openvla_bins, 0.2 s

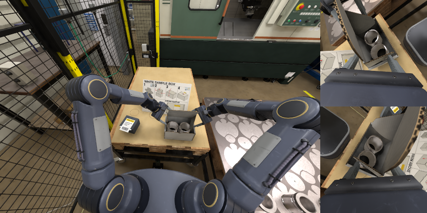R 222 93 748, -62 43 66, -38 -90 23, 85. L 57 76 743, 63 52 58, -52 83 -18, 85. Base. Head 5 48. Camera 952, 0 -67 -75

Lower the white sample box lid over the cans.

128 128 128 128 128 128 196 125 121 104 128 128 128 197 128 128 128 128 128
